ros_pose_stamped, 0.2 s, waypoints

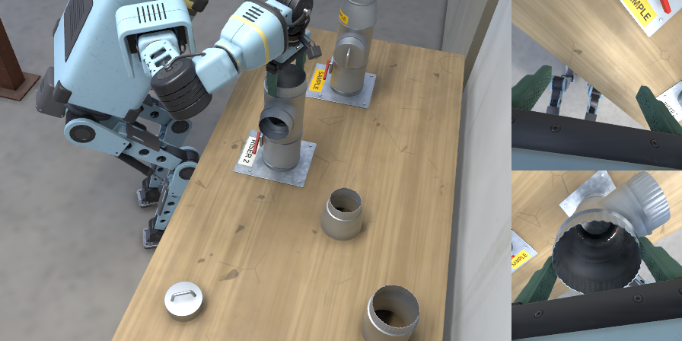R 367 -415 291, -1 1 -100, -79 -61 0, 100. L 457 -43 236, 0 0 -100, 0 -100 0, 110. Base. Camera 48 -1400 1160, 16 63 -76, 97 -23 1
right_pose: {position: {x: 0.3666, y: -0.4150, z: 0.2914}, orientation: {x: -0.896, y: 0.443, z: 0.005, w: 0.002}}
right_gripper: {position: 0.0995}
left_pose: {position: {x: 0.4570, y: -0.0426, z: 0.2362}, orientation: {x: -1.000, y: 0.000, z: 0.000, w: 0.000}}
left_gripper: {position: 0.1100}
base: {forward: 0.0000, left: 0.0000, turn_left: 0.000}

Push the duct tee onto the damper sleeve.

right_pose: {position: {x: 0.3664, y: -0.4151, z: 0.2809}, orientation: {x: -0.896, y: 0.443, z: 0.000, w: -0.003}}
right_gripper: {position: 0.0848}
left_pose: {position: {x: 0.4567, y: -0.0422, z: 0.2359}, orientation: {x: -1.000, y: 0.000, z: 0.000, w: 0.000}}
base: {forward: -0.0004, left: -0.0002, turn_left: 0.000}
